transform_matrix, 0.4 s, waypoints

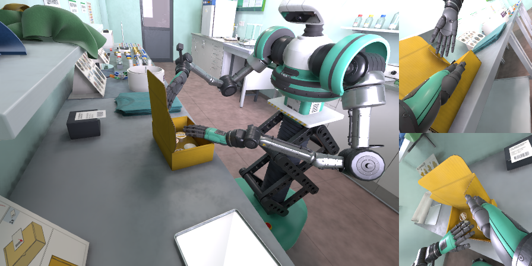R 522 -67 967, -32 87 -37, 90 16 -40, 29, tips 56 104 75, 27 143 97, 4 153 102, -18 145 98, -40 123 85. L 471 30 784, 36 -34 -87, -57 65 -49, 30, tips 55 -104 75, 27 -143 97, 4 -153 102, -18 -145 97, -40 -123 85. Base. Camera 733 662 1244, -31 -81 -50, -95 32 7
right matrix: 0.292 0.901 -0.321 0.522 0.466 0.159 0.871 -0.067 0.835 -0.404 -0.373 0.967; gripper: 0.029; thumb: 0.056 0.104 0.075; index: 0.027 0.143 0.097; middle: 0.004 0.153 0.102; ring: -0.018 0.145 0.098; little: -0.040 0.123 0.085
left matrix: -0.735 -0.575 0.360 0.471 -0.677 0.652 -0.342 0.030 -0.038 -0.495 -0.868 0.784; gripper: 0.030; thumb: 0.055 -0.104 0.075; index: 0.027 -0.143 0.097; middle: 0.004 -0.153 0.102; ring: -0.018 -0.145 0.097; little: -0.040 -0.123 0.085
base: 0.000 0.000 0.000

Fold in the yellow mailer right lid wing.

right matrix: 0.290 0.904 -0.313 0.537 0.456 0.158 0.876 -0.059 0.842 -0.397 -0.366 0.963; gripper: 0.028; index: 0.027 0.142 0.098; ring: -0.018 0.145 0.097
left matrix: -0.740 -0.576 0.347 0.470 -0.673 0.641 -0.369 0.028 -0.010 -0.507 -0.862 0.774; thumb: 0.055 -0.103 0.075; index: 0.027 -0.142 0.097; ring: -0.017 -0.145 0.097
